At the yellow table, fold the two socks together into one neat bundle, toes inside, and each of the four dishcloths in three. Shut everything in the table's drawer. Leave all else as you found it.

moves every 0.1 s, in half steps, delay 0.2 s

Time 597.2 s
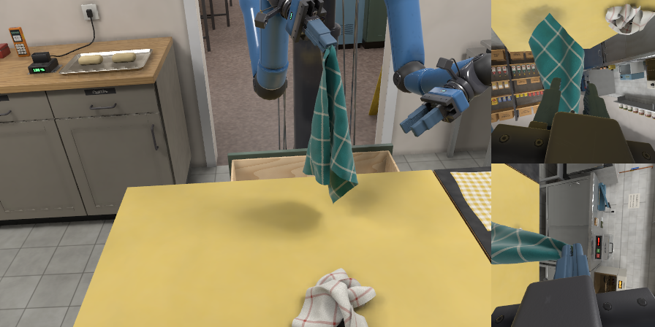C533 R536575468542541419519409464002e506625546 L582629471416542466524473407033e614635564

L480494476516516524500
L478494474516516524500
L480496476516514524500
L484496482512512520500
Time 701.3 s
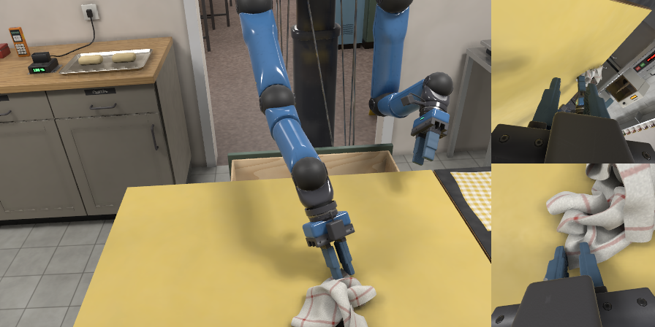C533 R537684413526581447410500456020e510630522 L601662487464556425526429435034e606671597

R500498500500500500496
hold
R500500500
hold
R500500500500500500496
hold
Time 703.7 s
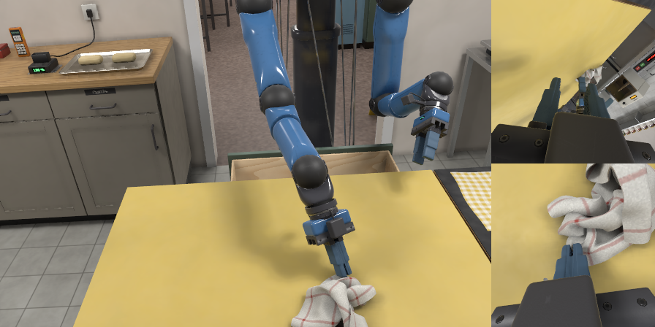C533 R538682412526581447410500456003e510630522 L601661487464556425526429435034e606671596

R500446502e500462502 L500448502e502460492
R500450500e500462500 L500450502e502460492
R500460500e500460500 L500460500e500462498
R500464500e500460500 L500462500e500460500
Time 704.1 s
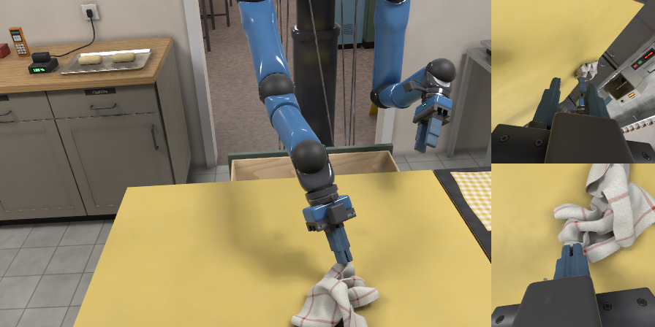C533 R538672412526581447410500456003e510621522 L601650487464556425526429435034e607663596

R500462500e500460500 L500462500e500460500
R500462500e500460500 L500462500e500460500
R500462502e500460500 L500462502e500460500
R500458502e500460500 L500460502e500460500
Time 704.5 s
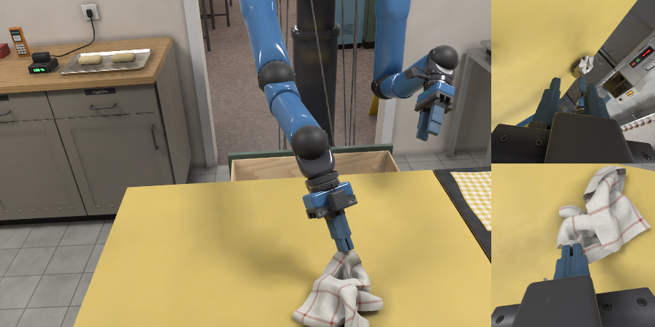C533 R538663412526581447410500456003e510613522 L601642487464556425526429435034e607655595

R500458500e500460500 L500460500e500460500
R500466500e500460500 L500466500e500460502
R500482500e500466500 L500480500e498468506
hold
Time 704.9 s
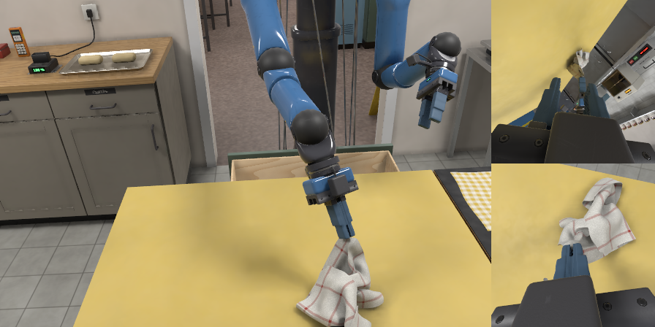C533 R538655412526581447410500456003e510604522 L601633487465556425526429435034e607646596

hold
R500498500
L500498500
hold
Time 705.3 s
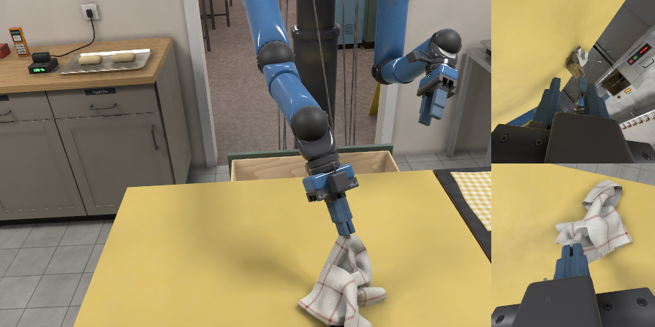C533 R538653412526581447410500456003e510600522 L601632487464556425526429435034e606642597

hold
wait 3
R498482508496494502500
R496460516490490506500
R496442524486486510500
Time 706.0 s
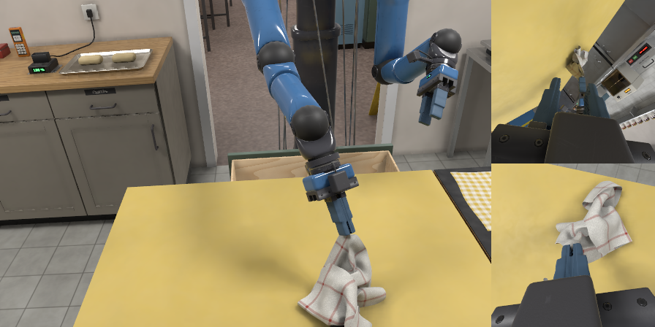C533 R538653413526581447410500456003e510601523 L601632487464556425526429435034e606642597

R496432530482482512500
R494428534480480512500
R494428534482480512500
R496430532482480514500
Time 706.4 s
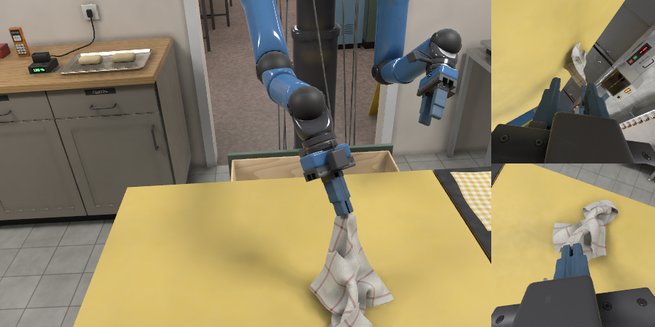C533 R536640418527576441417487446003e508612532 L601632487464556425526429435034e606642597

R496432532482480514500
R498434532482480514500
R498434532480480514500
R498436534482480514500
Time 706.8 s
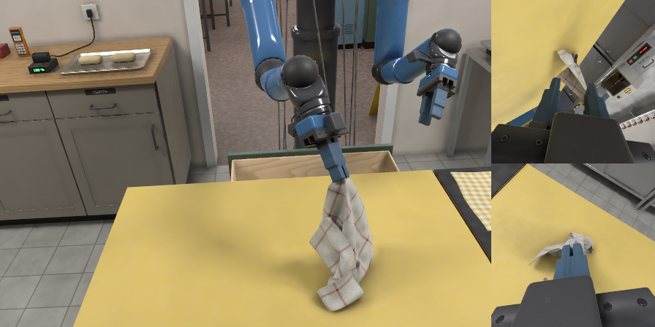C533 R535624426528570435428471437003e508617536 L601632487464556425526429435034e606642597

R496434534482480516500
R496436536482480516500
R498436536482480516500
R498434536482480516500
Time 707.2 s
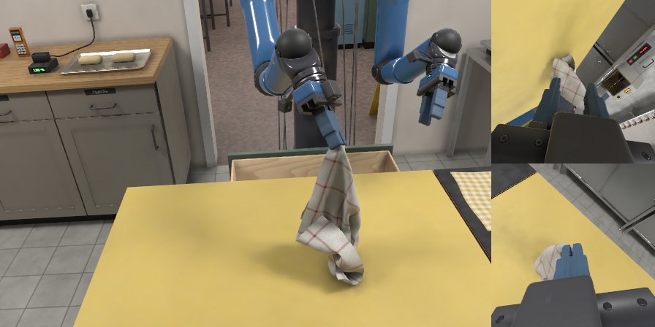C533 R535610433531564430442454433003e507619539 L601632487464556425526429435034e606642597

R498436536482480516500
R498440536482482516500
R498444536482482518500
R500450536482482518500
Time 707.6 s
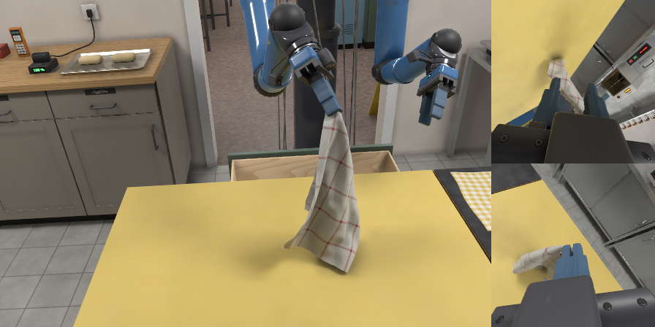C533 R534597441534559426457440433003e507620540 L601632487464556425526429435034e606642597

R500456536482482518500
R500464536482482518500
R500468536482482518500
R500472536482484518500
